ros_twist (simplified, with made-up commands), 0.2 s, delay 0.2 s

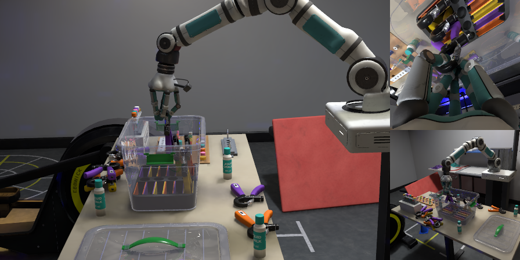R 721 -187 255, 17 3 -98, 98 6 18, 14, tips 0 -27 146, 11 -5 148, 6 6 151, -6 7 151, -1 -4 148. Base. Camera 569 1751 718, 2 -97 -26, -100 -1 -3

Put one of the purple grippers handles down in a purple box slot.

twist: {linear: {x: -0.004, y: 0.000, z: -0.081}, angular: {x: 0.00, y: 0.00, z: 0.00}}
gripper: {position: 0.000}
thumb: {thumb_x: 0.000, thumb_y: 0.000, thumb_z: 0.000}
index: {index_x: 0.000, index_y: 0.000, index_z: 0.000}
middle: {middle_x: 0.000, middle_y: 0.000, middle_z: 0.000}
ring: {ring_x: 0.000, ring_y: 0.000, ring_z: 0.000}
little: {little_x: 0.000, little_y: 0.000, little_z: 0.000}
cmd_vel: {linear: {x: 0.000, y: 0.000}, angular: {z: 0.00}}
